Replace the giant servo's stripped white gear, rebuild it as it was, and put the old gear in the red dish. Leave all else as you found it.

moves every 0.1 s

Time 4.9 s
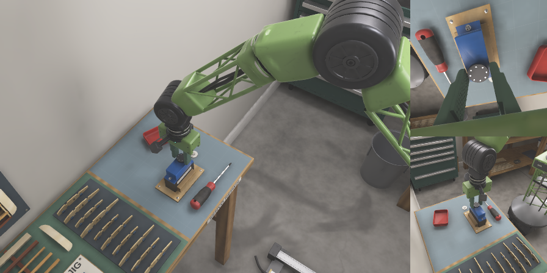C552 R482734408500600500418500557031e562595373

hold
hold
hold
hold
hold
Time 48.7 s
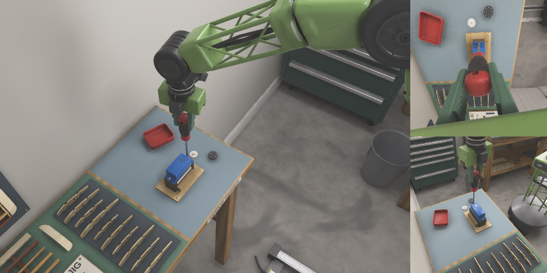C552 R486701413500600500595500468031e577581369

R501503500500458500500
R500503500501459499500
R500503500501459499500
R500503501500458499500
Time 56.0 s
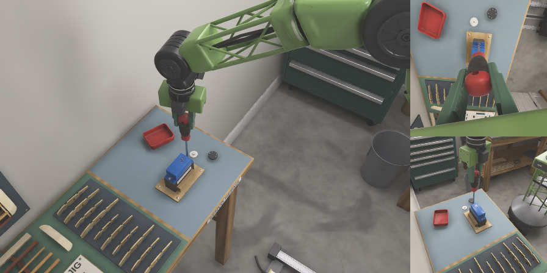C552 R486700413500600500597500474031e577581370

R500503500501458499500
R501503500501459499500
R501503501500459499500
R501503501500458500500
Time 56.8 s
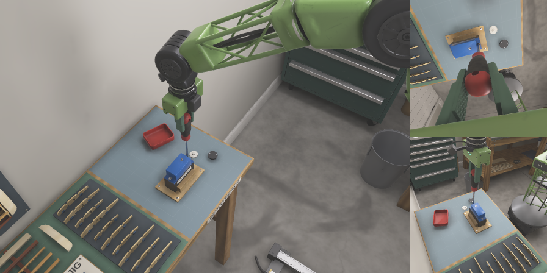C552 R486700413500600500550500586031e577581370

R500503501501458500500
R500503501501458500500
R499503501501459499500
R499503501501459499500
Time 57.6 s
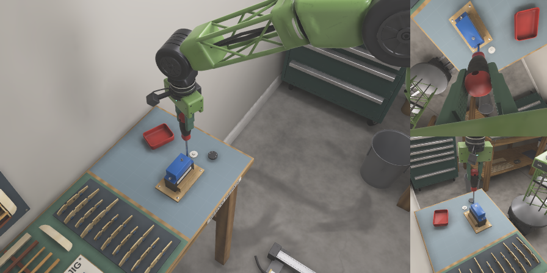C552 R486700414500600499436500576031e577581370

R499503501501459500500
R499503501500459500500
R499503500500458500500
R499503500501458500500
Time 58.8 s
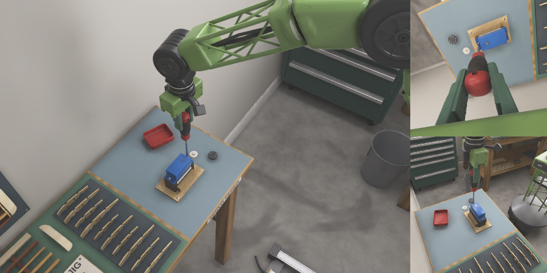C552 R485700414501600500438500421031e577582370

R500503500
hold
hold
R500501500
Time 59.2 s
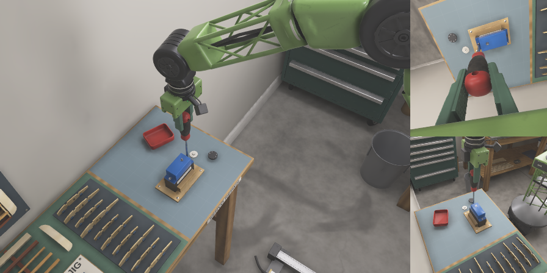C552 R485700414500600500441500419031e577582370

R500499500
R500498500500510500500
R500498500500527500500
R500499500500537500500
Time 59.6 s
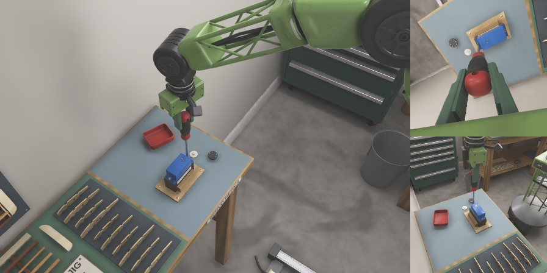C552 R485700414500600499422500438031e577581370

R500500500500540500500
R501500500500540500500
R501500500500540500500
R500500500500540500500
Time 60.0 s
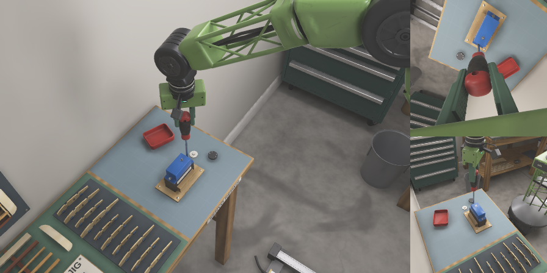C552 R486700414500600499400500494031e577581370

R500500500500540500500
R501500500501541500500
R501500500501541501500
R500500500500540500500
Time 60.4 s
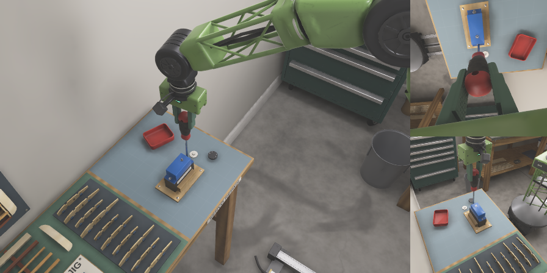C552 R486700414499600500415499552031e578581370

R500500500500540500500
R500500500500540500500
R501500499501540501500
R501500500500541500500
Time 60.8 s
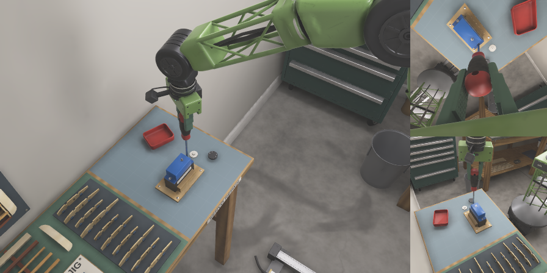C552 R486700413499600500453500588031e578581370

R500500500500541500500
R499500500500540500500
R500500499500540500500
R500500499501540500500
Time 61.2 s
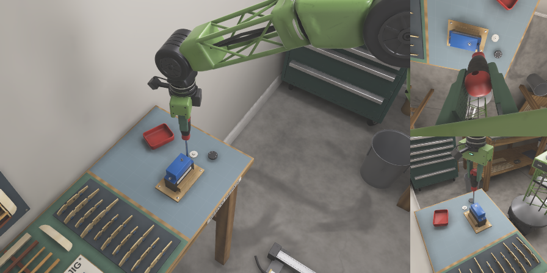C552 R486700413500600500520500598031e578581370

R500500499501540500500
R500500500500541500500
R500500500500541501500
R499500500500540501500
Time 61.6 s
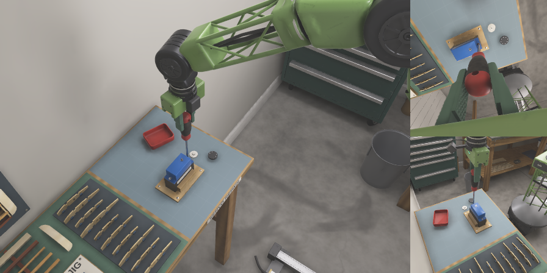C552 R486700413500600501573500568031e578581369

R499500500500540500500
R499500500500540500500
R500500500500540500500
R500500500501541500500
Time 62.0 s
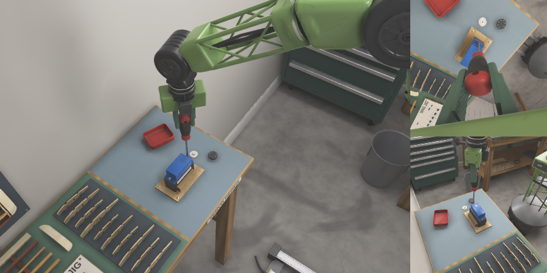C552 R486700413500600501599500514031e577581369

R499500500500541500500
R499500500500540500500
R500500500500540500500
R500499500500540500500
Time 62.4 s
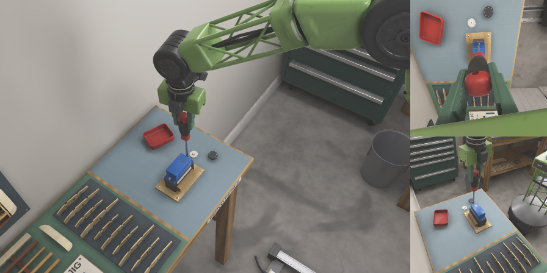C552 R485700413500600500589500454031e577581369

R500500500500533500500
R500503501500517500500
R500504500500497500500
R500503500500477500500
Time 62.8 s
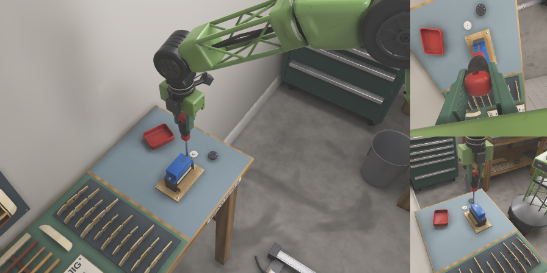C552 R485700413500600500582500442031e577581370

R500503500500464499500
R501503500500459499500
R501503500500459500500
R501503500500459500500
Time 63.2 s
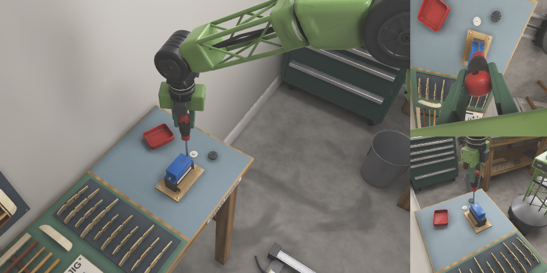C552 R486700413500600500600500490031e577581369

R501503500501459499500
R501503500501459499500
R501503501500459500500
R500503502500459499500
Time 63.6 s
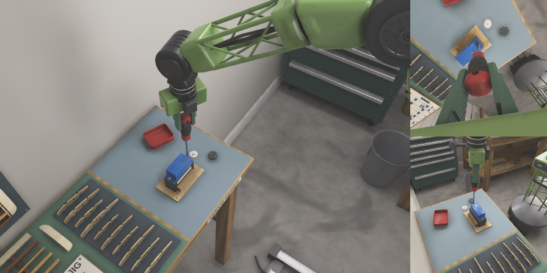C552 R486700413499600500583501555031e578581369

R500503501501459499500
R500503500501459500500
R501503501501459500500
R500503501501459500500
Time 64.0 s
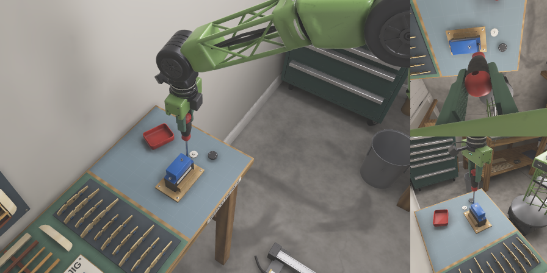C552 R486700413499600500537500593031e578581369

R499503501501459499500
R499503502501458499500
R500503502500458500500
R500503501501459500500
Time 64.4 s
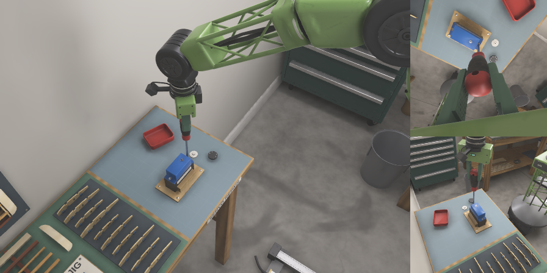C552 R486700413499600499477501597031e578581370

R499503501501459500500
R499503501501459500500
R499503501500459500500
R499503501501459500500
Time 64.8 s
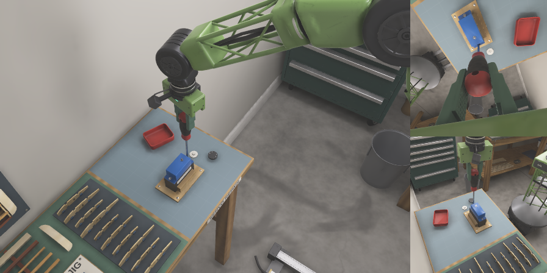C552 R486700414500600499426500567031e577581370

R499503500501459500500
R499503501500459501500
R499503500500459500500
R499503500501459500500
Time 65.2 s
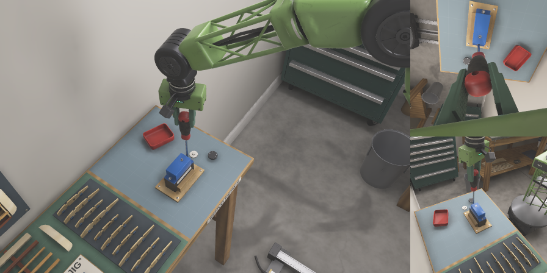C552 R486700414500600499402500521031e577581370

R499503500501459500500
R499503500500459500500
R499503500500459500500
R499502499500459500500
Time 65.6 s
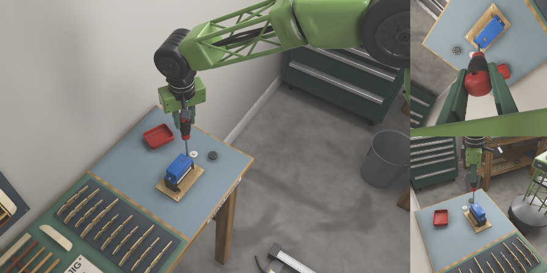C552 R486700414500600500411500454031e577581370

R499502499500459500500
R499502499500463500500
R499502500500479500500
R500502500500493500500
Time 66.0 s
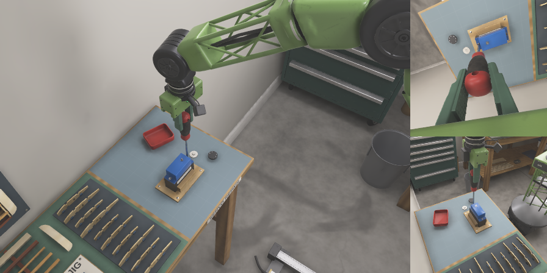C552 R485700414501600500436500423031e577582370

hold
hold
hold
R499498500
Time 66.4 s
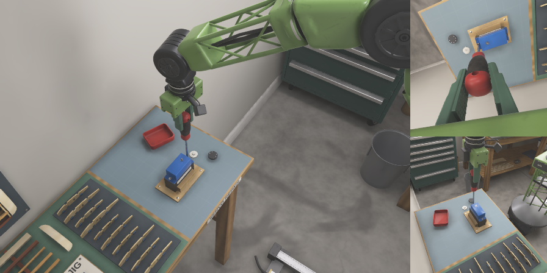C552 R485700414500600500437500423031e577581370

R500493500500502500500
R500491500500509500500
R501492501500517500500
R500493501500527500500
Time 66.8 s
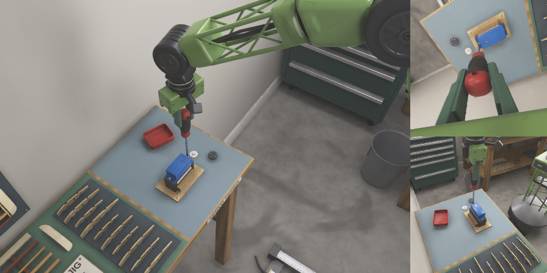C552 R486697414501600500423500436031e578581370

R501491501500536500500
R501490501500539500500
R501491501500540500500
R501491500500540500500
